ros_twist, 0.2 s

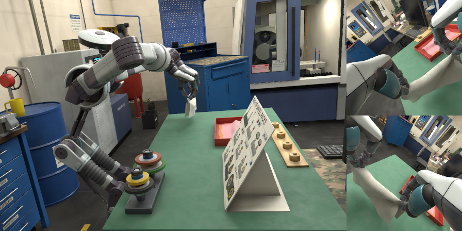R 623 -67 187, -1 1 -100, 100 8 -1, 0, tips 23 52 151, 30 72 154, 6 72 154. L 646 125 189, 1 0 -100, -97 23 -1, 0, tips 21 -50 154, 30 -62 155, 6 -66 155. Base. Camera 668 -1687 546, -9 96 -28, 99 6 -11

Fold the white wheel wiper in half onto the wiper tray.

right_twist: {linear: {x: 0.013, y: -0.093, z: 0.007}, angular: {x: 0.00, y: 0.00, z: 0.00}}
right_gripper: {position: 0.000}
right_thumb: {thumb_x: 0.000, thumb_y: 0.000, thumb_z: 0.000}
right_index: {index_x: 0.000, index_y: 0.000, index_z: 0.000}
right_middle: {middle_x: 0.000, middle_y: 0.000, middle_z: 0.000}
left_twist: {linear: {x: 0.007, y: -0.092, z: 0.007}, angular: {x: 0.00, y: 0.00, z: 0.00}}
left_gripper: {position: 0.000}
left_thumb: {thumb_x: 0.000, thumb_y: 0.000, thumb_z: 0.000}
left_index: {index_x: 0.000, index_y: 0.000, index_z: 0.000}
left_middle: {middle_x: 0.000, middle_y: 0.000, middle_z: 0.000}
cmd_vel: {linear: {x: 0.000, y: 0.000}, angular: {z: 0.00}}
